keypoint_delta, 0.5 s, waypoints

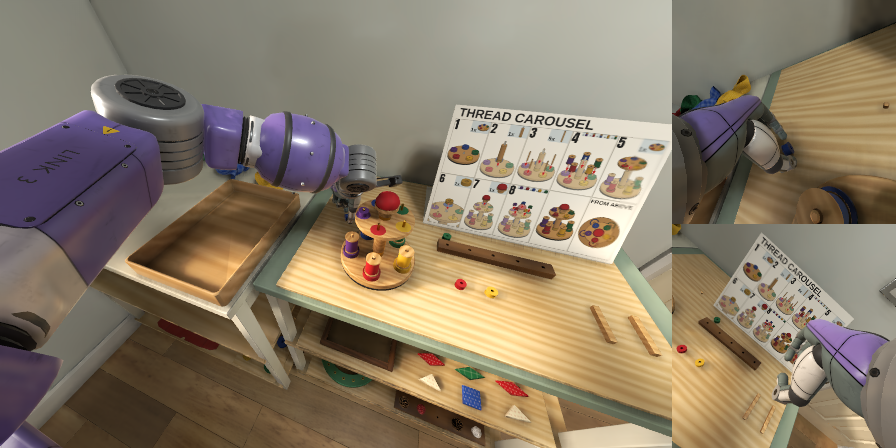R 466 204 199, 0 100 0, 17 0 99, 12, tips 17 28 106, 18 66 108, 6 43 74, -10 40 66. L 34 403 471, 0 100 0, 21 0 -98, 18, tips 15 -24 125, 15 -70 126, 6 -43 74, -10 -41 66. Base. Head 20 43. Camera 436, 0 68 73, 100 0 0

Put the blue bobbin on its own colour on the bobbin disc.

R500500500499500495501500504t500500500i499500500m500500500r500500500 L500506500499500506501500495t500495500i500506500m500500499r500500500 B500500500
